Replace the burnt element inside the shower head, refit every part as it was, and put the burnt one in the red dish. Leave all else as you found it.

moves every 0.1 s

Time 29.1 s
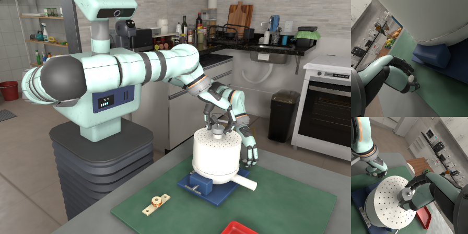C524 R528578407500600500594500465032t513516604i520561605m505561605e443534374 L556618428500600500454500589029t513481604i520440605m506440605e546588521

Rt500504500i500495500m500495500
Rt500499500i500499500m500499500
Rt500504499i499498499m500498499
Rt501509498i499496499m500496498
Rt501513498i499494499m500494498
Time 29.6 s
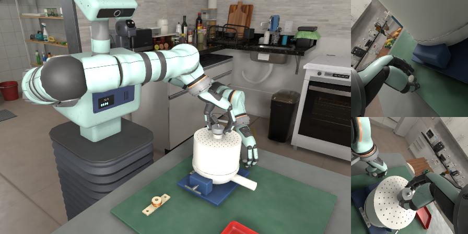C524 R529578407500600500594500465029t513518604i520560605m505559605e443534374 L556618428500600500454500589029t513481604i520440605m506440605e546588522

R498497500t501511498
R498495500t500511498i499493499m500493498e502504500
hold
hold
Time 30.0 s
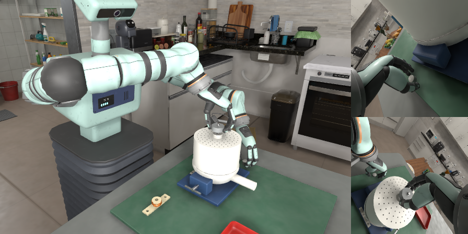C524 R528577407500600500594500465028t513518604i520559606m505559605e443534374 L556618428500600500454500589029t513481604i520440605m506440605e546588522

R499497500 Lt500501500i500499500m500499500
R498489500 Lt500506500i500494500m500493500
R498480500 L498497500t500511500i500489500m500489500
R498473500 L498489500
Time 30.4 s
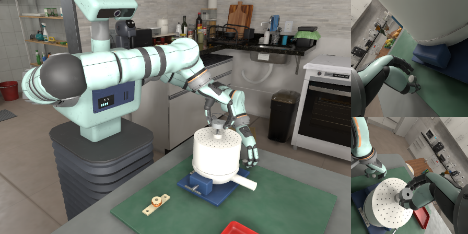C524 R529573407500600500594500465028t513518604i520559606m505559605e443532375 L556618428500600500454500589040t513487604i520434605m506434605e546588521

R496472498 L499480500
R488480489500501500500 L499473500t500503500m500498500
R478490479500503500500 L498469500
R470499471500504500500 L498465499
